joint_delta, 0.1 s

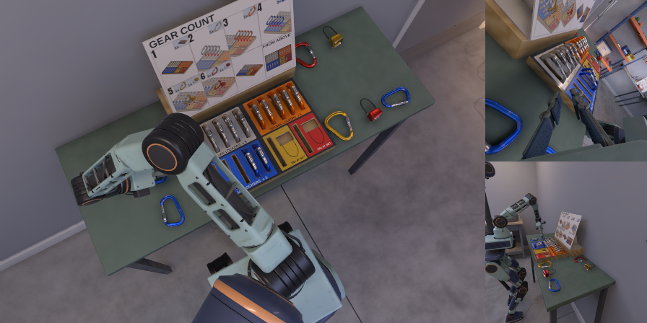R joints -13 53 36 100 -58 98 104, 413 89 81, -2 -84 -54, -43 -49 76, 24. Torso joints 356. Base. Camera 30 93 1143, 28 -15 -95, -47 -88 0

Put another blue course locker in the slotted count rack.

R465521474418547514664500 B500500500
